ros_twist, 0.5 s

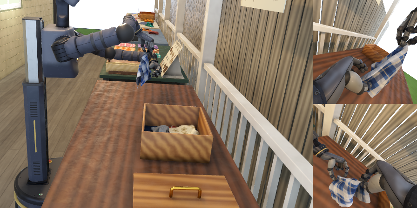R 541 -4 323, 9 -1 -100, 99 -7 9, 0, tips 13 38 124, 24 47 125, 7 50 125, -10 42 56, -22 42 51. L 579 59 177, -60 -67 -43, -72 69 -7, 37, tips 15 -21 125, 23 -73 126, 7 -73 125, -10 -40 66, -22 -39 60. Base. Camera 192 -1923 686, 21 92 -33, 98 -19 8

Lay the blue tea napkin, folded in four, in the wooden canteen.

right_twist: {linear: {x: 0.000, y: 0.000, z: 0.000}, angular: {x: 0.00, y: 0.00, z: 0.00}}
right_gripper: {position: 0.000}
right_thumb: {thumb_x: 0.000, thumb_y: 0.000, thumb_z: 0.000}
right_index: {index_x: 0.000, index_y: 0.000, index_z: 0.000}
right_middle: {middle_x: 0.000, middle_y: 0.000, middle_z: 0.000}
right_ring: {ring_x: 0.000, ring_y: 0.000, ring_z: 0.000}
right_little: {little_x: 0.000, little_y: 0.000, little_z: 0.000}
left_twist: {linear: {x: -0.002, y: -0.002, z: -0.001}, angular: {x: 0.00, y: 0.00, z: 0.00}}
left_gripper: {position: 0.025}
left_thumb: {thumb_x: 0.000, thumb_y: -0.013, thumb_z: 0.000}
left_index: {index_x: 0.000, index_y: 0.014, index_z: 0.000}
left_middle: {middle_x: 0.000, middle_y: 0.010, middle_z: 0.000}
left_ring: {ring_x: 0.000, ring_y: 0.000, ring_z: 0.000}
left_little: {little_x: 0.000, little_y: 0.000, little_z: 0.000}
cmd_vel: {linear: {x: 0.000, y: 0.000}, angular: {z: 0.000}}
